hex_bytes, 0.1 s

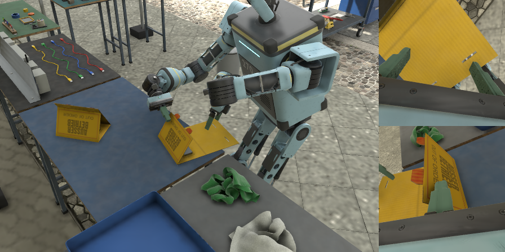R -99 888 1239, 41 42 -81, -89 1 -45, 0. L 108 929 1268, -32 95 -4, 45 19 88, 110. Base. Camera 1792, 0 60 80, 100 0 0

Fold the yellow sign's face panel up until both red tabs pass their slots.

800800800800800800FFF7FA8387FC7F18138EA007800800800
